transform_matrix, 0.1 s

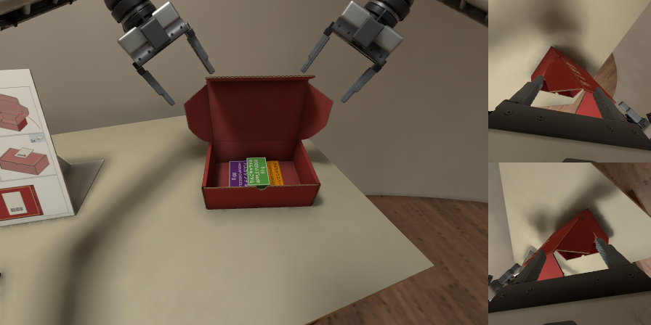R 509 -257 230, 7 49 -87, -55 -71 -44, 95. L 549 29 229, -7 -49 -87, 34 -83 44, 96. Base. Head -10 42. Camera 123 -14 377, 73 -13 -67, -17 -99 0
right matrix: 0.829 -0.555 0.069 0.509 -0.513 -0.707 0.487 -0.257 -0.221 -0.439 -0.871 0.230; gripper: 0.095
left matrix: 0.937 0.341 -0.069 0.549 0.267 -0.832 -0.487 0.029 -0.224 0.438 -0.870 0.229; gripper: 0.096
base: 0.000 0.000 0.000
head: -0.170 0.731

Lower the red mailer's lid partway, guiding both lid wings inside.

right matrix: 0.834 -0.547 0.069 0.514 -0.522 -0.745 0.416 -0.246 -0.176 -0.383 -0.907 0.229
left matrix: 0.944 0.325 -0.054 0.551 0.274 -0.866 -0.419 0.017 -0.183 0.381 -0.906 0.229
